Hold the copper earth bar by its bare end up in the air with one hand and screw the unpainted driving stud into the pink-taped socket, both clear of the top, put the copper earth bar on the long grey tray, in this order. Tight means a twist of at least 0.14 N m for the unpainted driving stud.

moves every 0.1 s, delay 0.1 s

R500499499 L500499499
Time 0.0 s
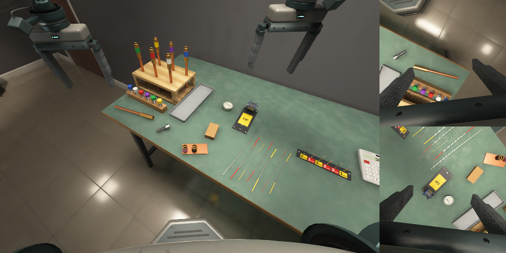C551 R563571362500600500400500494128e629515309 L415580356500600500400500494128e357526295

R499501498500499500500
R496503497500497500500
R491509494500493500500
R485515490500488500500
R479521487500483500500
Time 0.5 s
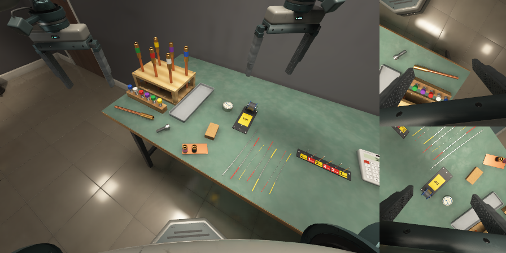C551 R562572362500600500400500490128e629516310 L415580356500600500400500494128e357526295

R474525484500479500500
R471528483500477500500
R470529483500476501500
R471530483500477501500e488512515
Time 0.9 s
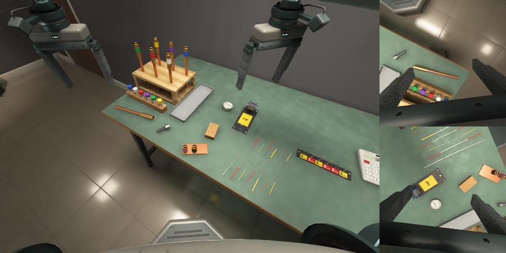C551 R554580357501600500405500468128e626519313 L415580356500600500400500494128e357526295

R471530482500477501492e486510515
R471530482500477500500
R471530482500476500490
R470530482500476501500
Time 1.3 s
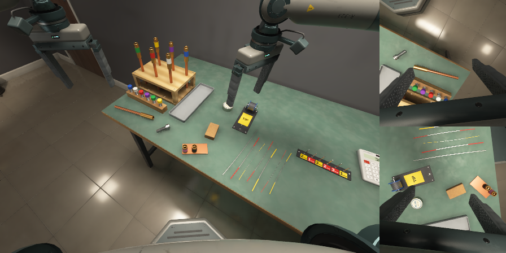C551 R544591351500600500418500443120e622522318 L415580356500600500400500494128e357526295

R470530483500476501490
R470530482500476501500
R471530482500476500490e477514519
R471530482500477500500e475514519
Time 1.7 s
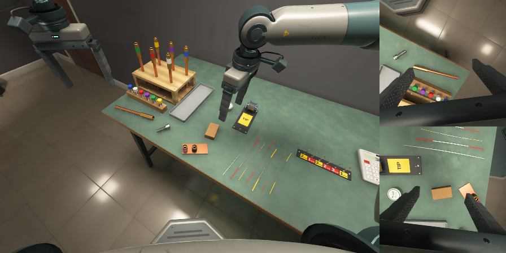C551 R534602346500600500437500422100e616528324 L415580356500600500400500494128e357526295

R471530482500477500491e473515519
R471530483500477501500e473519518
R471530483500476501494e474519517
R472532483500477501500
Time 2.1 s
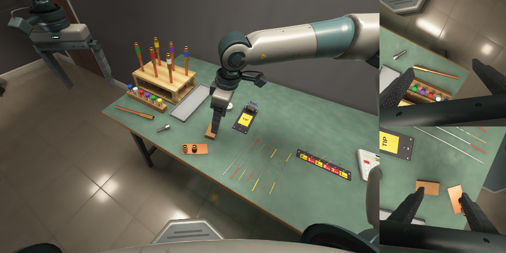C551 R524612340501600500461500408081e607533331 L415580356500600500400500494128e357526295

R473534483500478501500
R476534485500480501500
R479532487500483501500
R484527490501487500500
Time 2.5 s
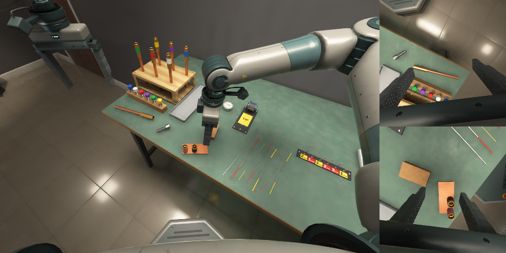C551 R514624334500600499487499401075e598540336 L415580356500600500400500494128e357526295

R489520493501491500497
R494511495
R497504498500497501500
hold
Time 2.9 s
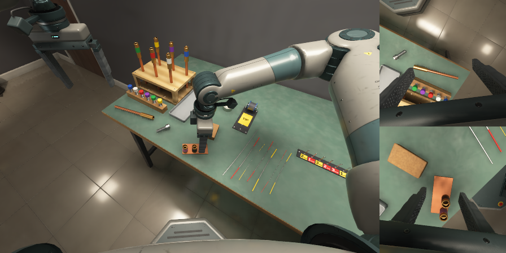C551 R510632332500600500500500400072e592545339 L415580356500600500400500494128e357526295

hold
hold
hold
hold
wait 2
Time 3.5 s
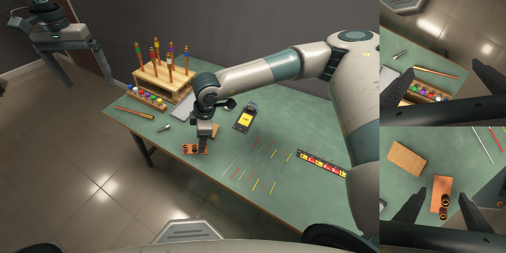C551 R509632332500600500501500400072e592546339 L415580356500600500400500494128e357526295

R502499498
hold
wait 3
R501501499
R501503499500500500497
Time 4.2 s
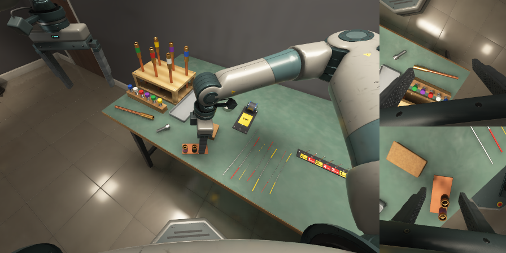C551 R510632332500600500501500400072e592546339 L415580356500600500400500494128e357526295

R501509499
R501513500500500500496
R501518500e496511501
R501521501501500500500e497512502
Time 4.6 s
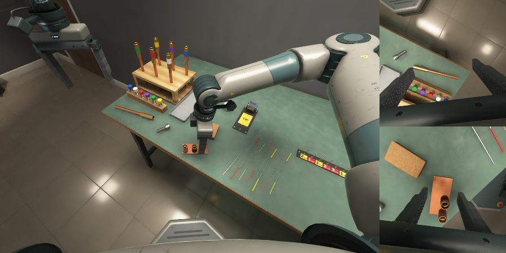C551 R510635332500600499501499400065e592548339 L415580356500600500400500494128e357526295

R501521500
R501518500501500500497
R501515499
R501509500
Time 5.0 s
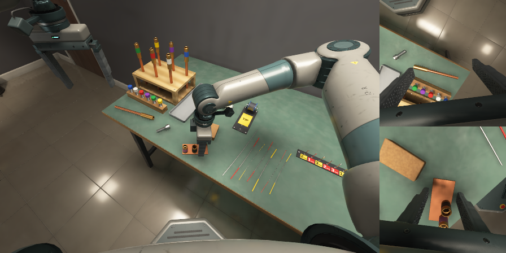C551 R510642332500600500501500400062e591552339 L415580356500600500400500494128e357526295

hold
hold
hold
R500499499500500500460
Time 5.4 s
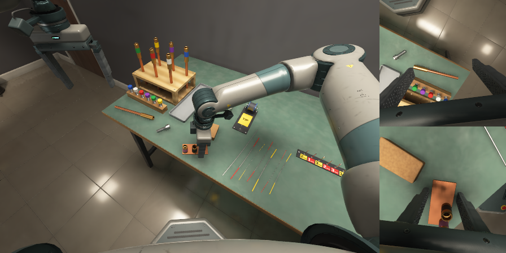C551 R510645332500600500501500400062e591554339 L415580356500600500400500494128e357526295

R500499499500500500460
R500500499500500500460
R501500499500500500490
R501499499500500500490
R501499499500500500490
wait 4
R501496499500501500500 L504500498501500499496
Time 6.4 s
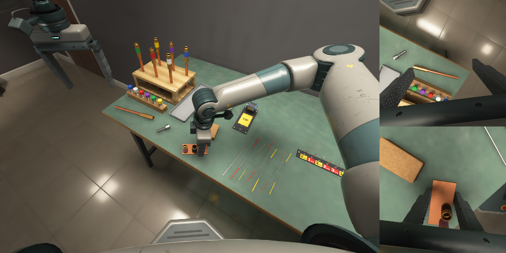C551 R510645332500600500501500400050e591554339 L415580356500600500400500494128e357526295

R501491500500503500500 L507501498501499498484
R501482500500506500500 L513504497501499495500
R501473501500509501500 L519507496502498492484
R502468501500512501500 L525509495503498489500
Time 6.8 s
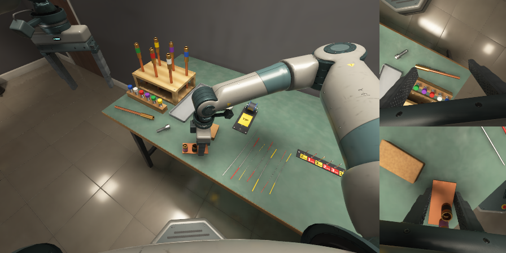C551 R510643332501600500498500400050e591552339 L416581356503600501400503493112e357527294

R503468503500515501500 L529511495504497488485
R504474503500519501500 L531511494504497487500
R504481504500522501500 L532512494504497486484
R504486504500523501500e506492497 L532511495503498486500
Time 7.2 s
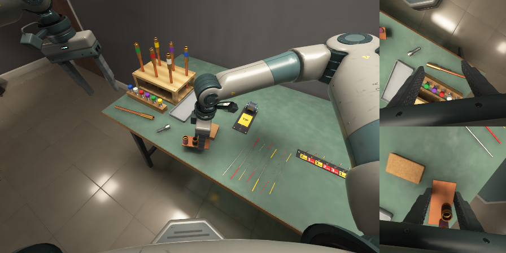C551 R511633333500600500481500402050e593547338 L425585354515599505402516490081e354531293

R504488504500524500500e504493498 L532512495503498486484e494516496
R505489504500524500500e504494498 L532511495504497486500e494515495
R505489504500524500500e505495498 L532510494504497486486e493514494
R505490504500524501500e505496498 L532511494504497486500e494516494
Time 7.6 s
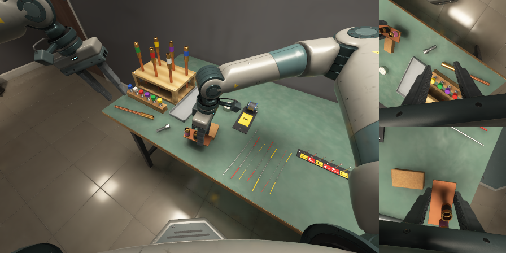C551 R512629335500600500454500411050e595544337 L436589353531595509406532489049e352536291

R505490504500524501500e506496497 L531511494504497486493
R505490504500524501500e506496497 L531511495504497486500
R505490504500524500500e503496498 L531510494504497486500
R504490504501524500500e504494498 L531510494504498486500
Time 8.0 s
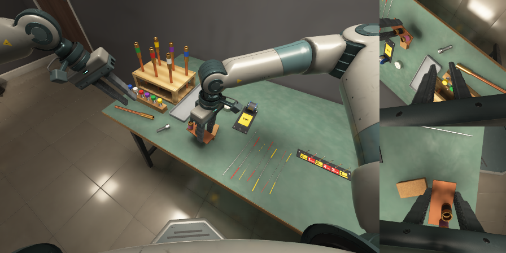C551 R513626337500600500431500428050e597542337 L447593352545588515413547487028e350542289

R504490504501524500500 L531510494504498486500
R504490504501524501500 L531510495504497486500
R505489505500524501500 L531510495504497487500
R505490505500524501500 L531510495503497487500
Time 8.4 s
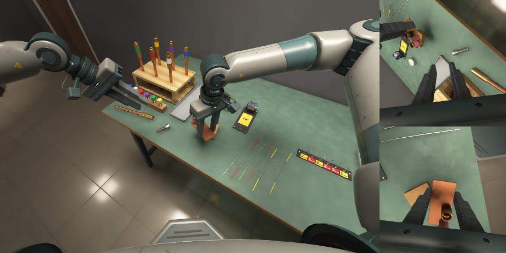C551 R515623338500600500413500451050e598540336 L457597350558579521422561487028e348548288

R505490504500524500500 L531509495503497486500
R504491504501524500500 L530509494504497486500
R504491504501524500500 L530509494504497486500e502521501
R504492504501524500500 L530509494504498486500e503522502
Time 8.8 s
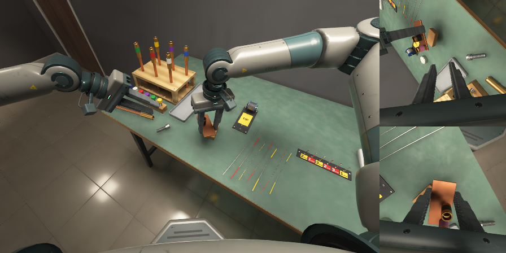C551 R516620340500600500403500478050e600538335 L467600349569568526433573487028e348555287

R505494504500524500500 L530509494504498486500e503523502
R505496504500524500500 L530510494504497486500
R505496504500525500500 L529510494504497487500
R505496504501525500500 L529509494504497487500
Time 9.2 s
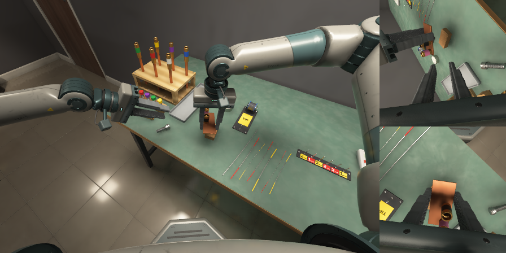C551 R517619342500600500400500507050e601538335 L477604347578554531446584489028e349563288

R505496504501524500500e503496498 L529509494504497486500
R505496504501524501500e502497498 L530508494504497486500
R505496504501524501500e502498498 L529509494504497486500
R504496504501524500500e501498499 L529508494504497486500
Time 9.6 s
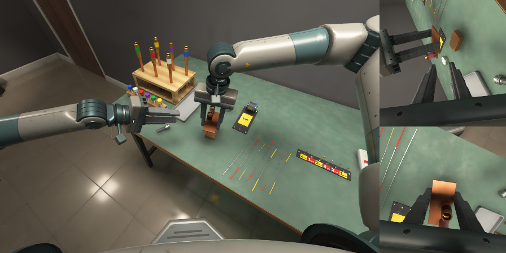C551 R519618344500600500406500535050e602537334 L487608346584540536460591491028e353577288

R504496504500524500500e501498499 L528509494504497486500
R504496504500524500500e501498499 L528508494504497486500
R505496505501524500500e501499499 L528509494504497486500
R505496505501524500500e502498499 L528509494504497486500e532567476
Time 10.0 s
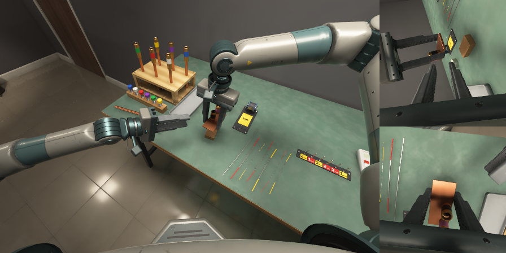C551 R520618345500600500421500561050e603536333 L497611344588524540476597494028e359597285

R505496504501524500500e502498499 L527509494504497487500e536567472
R504496504500523500500e502498499 L524508495503496488500e536562471
R504497503500520500500e501498499 L521507496503497489500e534551473
R503497502500516500500 L516505497502497491500e527537479
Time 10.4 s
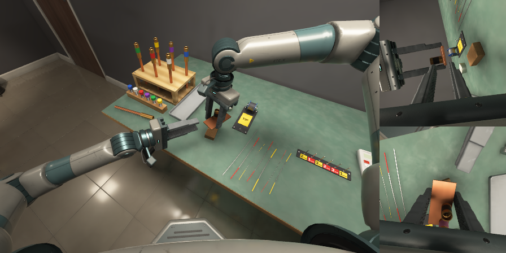C551 R522617347500600500441500581050e604535333 L506614343590509543491600498028e370619277

R502497501501511500500 L511503498502498494500e519524485
L506500498e511513492
R500498500501503499500
R500498499500501499500
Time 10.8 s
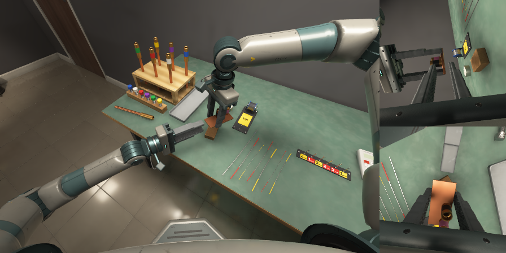C551 R522617348500600500454500589050e605535332 L511616342589500545500600500028e377630271

hold
hold
hold
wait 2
L500499498
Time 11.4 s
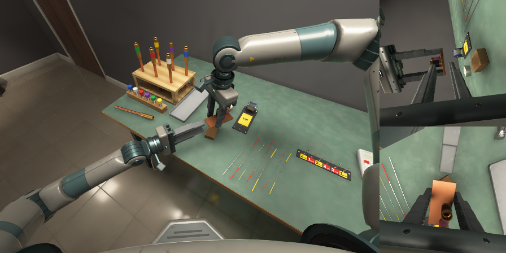C551 R522617348500600500455500589050e604535332 L511616342589500546500600500028e378630270

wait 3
L502499500
L505499501500500500496
L510499504
L515499507
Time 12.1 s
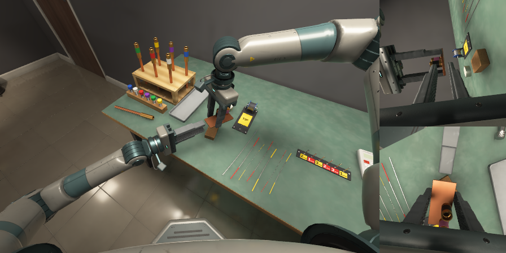C551 R522617348500600500455500589050e604535332 L512616342589500546500600500024e379630270

L519499510500501500497
L522499511500501500496
L522500511
L520499509
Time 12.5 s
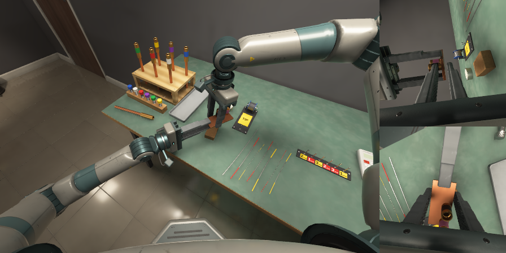C551 R522617348500600500455500589050e604535332 L518616346589500545500600500020e384632275

L515499506
L510499503
L505499501
L502499500
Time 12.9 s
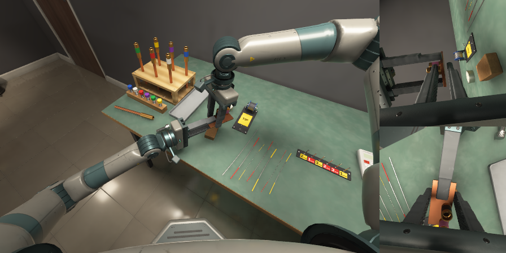C551 R522617348500600500455500589050e604535332 L523616348589500545500600500020e390634278

hold
L500499499500500500480
hold
hold
hold
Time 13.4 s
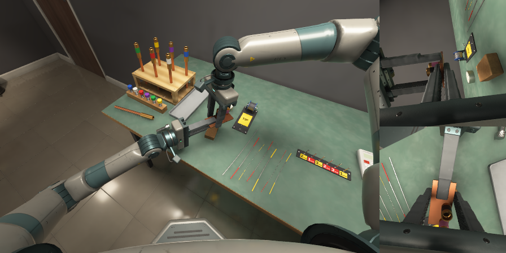C551 R522617348500600500455500589050e604535332 L524616349589500545500600500006e391634278

hold
hold
R500500499500500500516
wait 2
R500499499
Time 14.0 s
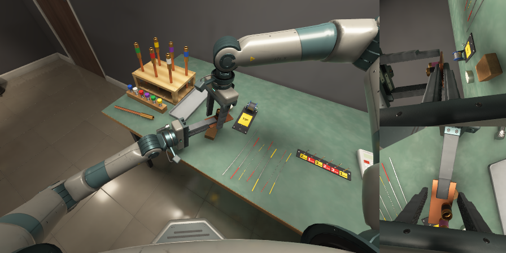C551 R522617348500600499455501589066e604535332 L524616349589501545499600499006e391634278

R500497499
R500493499
R500485499
R499475499
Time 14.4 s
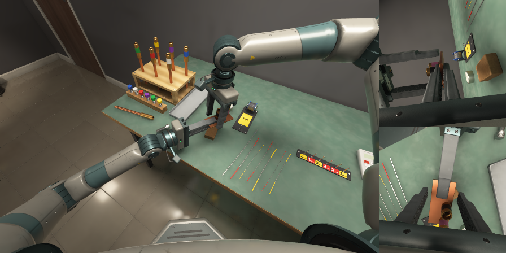C551 R522616348500600499455501589066e604534332 L524616349589501545499600499006e391634278

R496468500500500502500
R490467501499500504500
R482473503497500508493
R471482506494500512500
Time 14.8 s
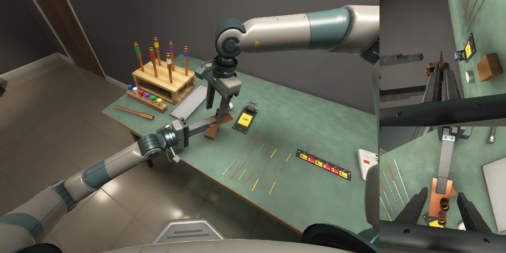C551 R521606349497600499455500589066e605530331 L524616349589501545499600499006e391634279

R462492508492500516494e493514506
R455498509491500519500
R452503510490500521495
R450505510490500521500
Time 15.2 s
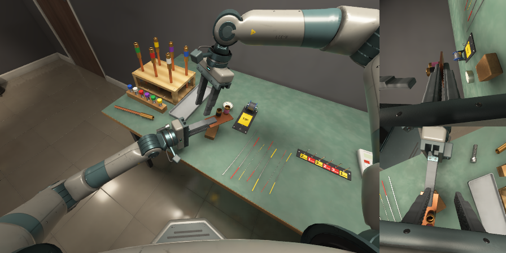C551 R508603352479597489455500589047e603533333 L524616349589501545499600499006e391634279

R450512511490500521500
R450519511490501522500
R451527511490501522500
R452534510491501521500
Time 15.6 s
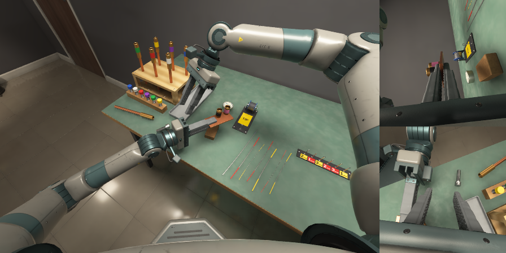C551 R491607356456587477455501589047e599546336 L524616349589501545499600499006e391634279

R455539509492501519500
R461542508493501517500e478557501
R469541506494501514500e480549499
R478539504496501510500
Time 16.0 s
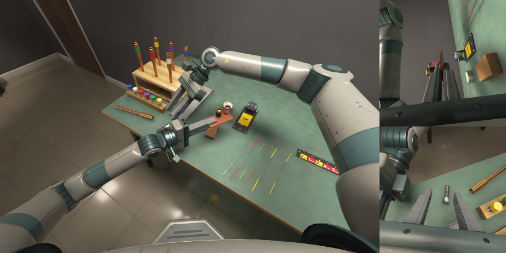C551 R476621359439573469455500590047e592566338 L524616349589501545499600499006e391634278

R485532502497501507500
R491522500
R495513500500500503500
hold
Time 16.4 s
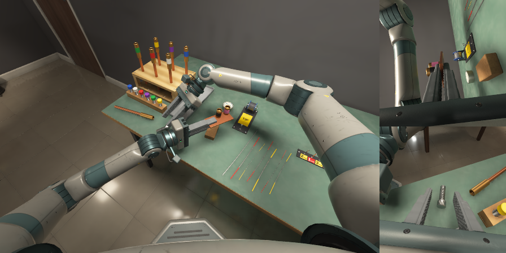C551 R471631360433566467456501590047e587578337 L524616348589501545499600499006e391634278

hold
R500499499500500500500
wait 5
R499499498
hold
hold
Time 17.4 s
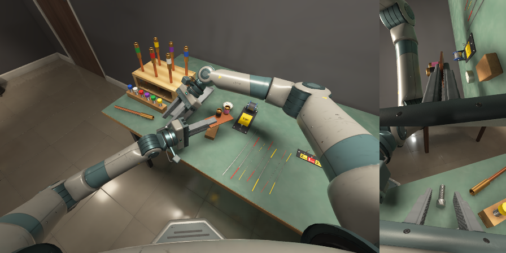C551 R470632360432566467456500590047e587579336 L524616349589501545499600499006e391634278

R500499499
hold
hold
R500501499500500500497
R500504499500500500494
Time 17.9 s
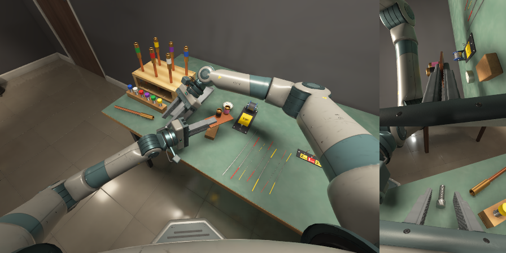C551 R470632360432566467456500590046e587579336 L524616349589501545499600499006e391634278

R500509499
R500514499500499500497
R501518499500498500500
R501519499
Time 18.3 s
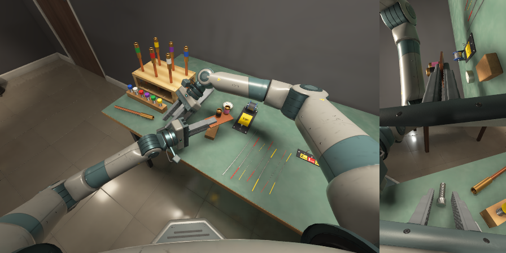C551 R470636360433566466455500589038e586581336 L524616349589501545499600499006e391634278

R501517499
R500512499500499500500
R500507499
hold
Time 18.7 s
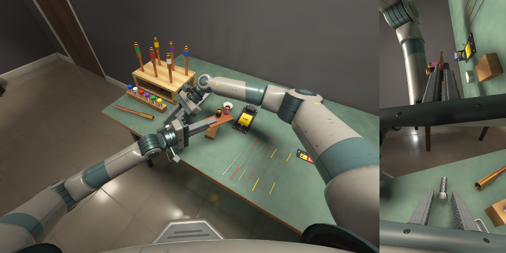C551 R470642360433565465454500589038e585585335 L524616349589501545499600499006e391634278

hold
hold
R500499498501500500462
hold
hold
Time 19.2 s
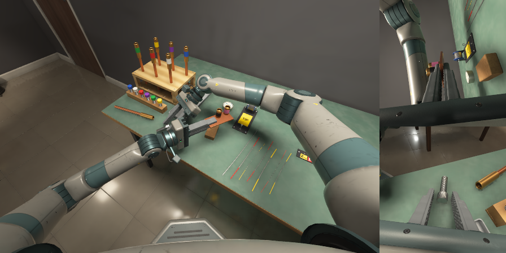C551 R470642360433565465453500588030e584585335 L524616348589501545499600499006e391634278

hold
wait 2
R500494499
R501489499500500499500
R502479499
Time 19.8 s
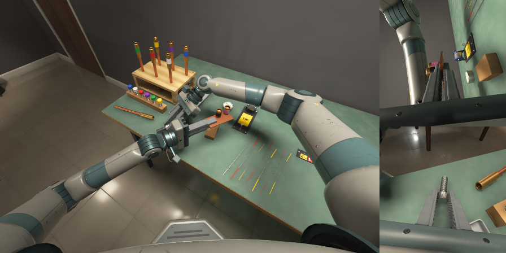C551 R470642360433566465453500589023e584585335 L524616348589501545499600499006e391634278

R504470499501499498500
R508462499502497496500
R514458499505494493500
R520458498507491489500
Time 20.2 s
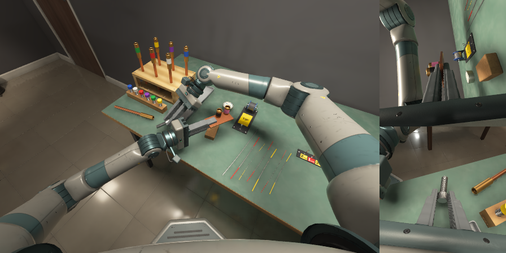C551 R472632360436568465452500588023e586579337 L524616348589501545499600499006e391634278

R526459497509489486500e498449510
R529460497510487484500
R531461497511487484500
R531461497512487484500
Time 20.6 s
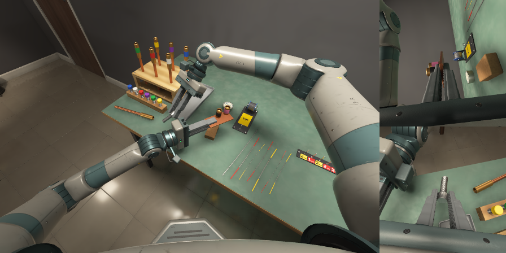C551 R481618360453581466441499581023e587563340 L524616348589501545499600499006e391634278

R531461498513487484500
R531461498514487485500
R531461498514487485500
R531464497514487486500
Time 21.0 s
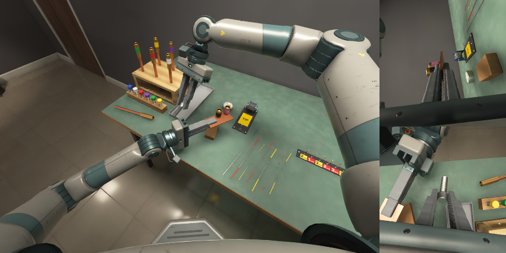C551 R491606359473593474429499571023e586546340 L524616348589501545499600499006e391634278

R531468498515487486500
R530474498515487487500e503464493
R529480498516487488500
R529485498516487489500
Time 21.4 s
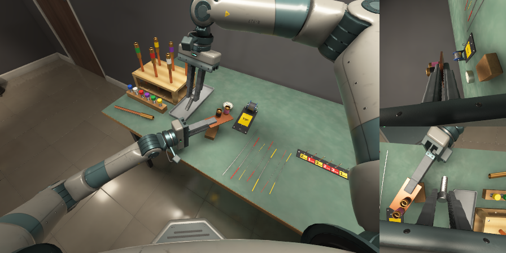C551 R502595359491599489419499559023e588532338 L524616349589501545499600499006e391634278

R529488498516487489500
R529490499517487490500
R528491499518487491500
R528491498518487491500
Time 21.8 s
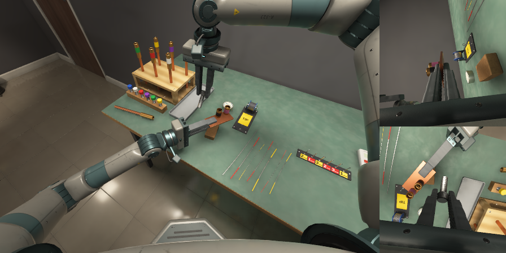C551 R512592359504600509411499545023e591524335 L524616349589501545499600499006e391634278

R528490498518487492500
R527490498518487493500
R527491498518487494500
R527493498518488494500
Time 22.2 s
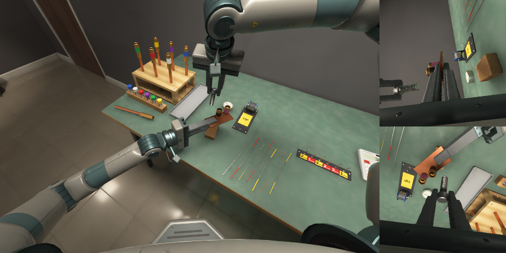C551 R521589359509594532405499530023e598519331 L524616349589501545499600499006e391634279

R526495498517489495500e523497487
R523500498514491496500e523499488
R521504498512492497500e522506490
R518508498509494498500e520510492
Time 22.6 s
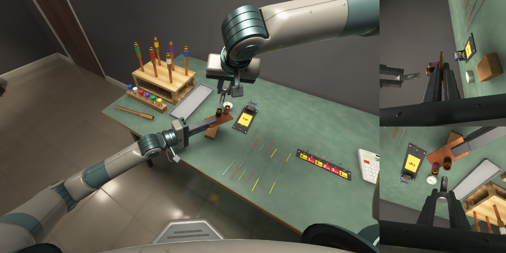C551 R530588359509586550402500518023e607518327 L523616349589501545499600499006e391634279

R516509498507496499500
R511507498505497499500
R507505498
hold
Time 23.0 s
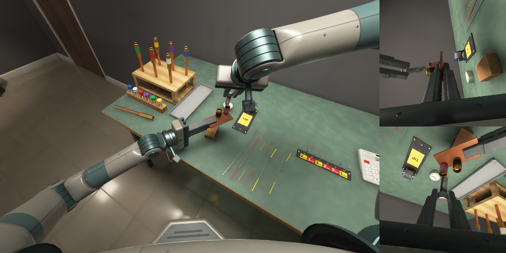C551 R535591359507581558401500512023e613521324 L523616349589501545499600499006e390634279

R501500499
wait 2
R501501499
R502504499500500501500
R502505499
